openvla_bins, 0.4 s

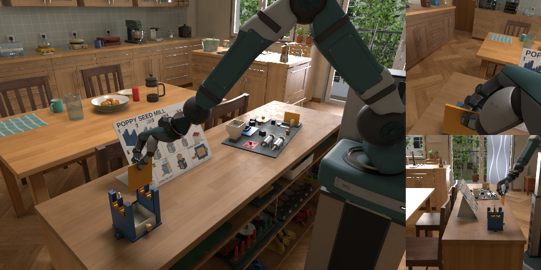R -185 85 817, -40 92 1, -69 -31 66, 0, tips 15 39 123, 24 51 125, 6 54 125. Base. Camera 1474, 1 -91 -42

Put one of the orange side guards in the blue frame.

128 128 128 128 128 128 0 128 128 128 128 128 128 128 128 128 155 128 128
